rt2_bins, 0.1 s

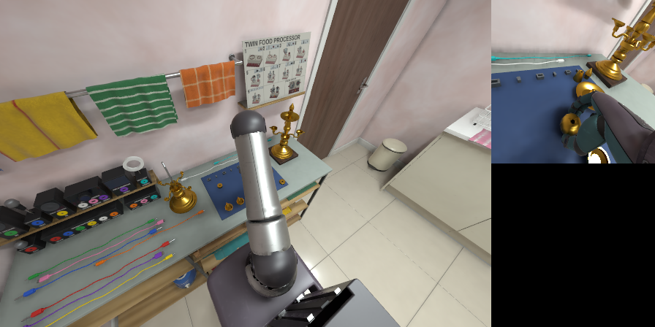R 487 -229 851, 22 17 -96, 61 -79 0, 38, tips 15 20 124, 24 73 125, 6 74 125, -10 40 61, -21 40 55. Base. Camera 11 112 1655, 58 -35 -74, -52 -86 0

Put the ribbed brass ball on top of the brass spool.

0 128 128 128 128 128 128 192 128 128 128 128 128 128 128 128 128 128 128 128 128 128 127 128 128 128
